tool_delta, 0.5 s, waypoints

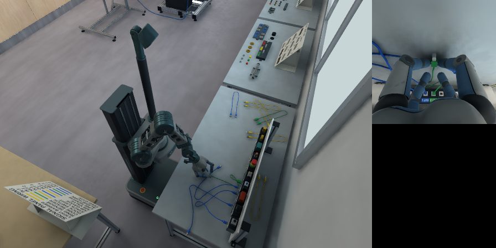R 129 1358 598, 51 84 -19, 80 -38 46, 32, tips 0 -26 157, 26 0 157, 0 25 157, -25 0 157. Base. Camera 1385, -1 81 59, 100 1 0

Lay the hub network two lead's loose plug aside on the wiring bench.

R504497502500500500489t500502501i497500501m500493501r508500500 B500500500
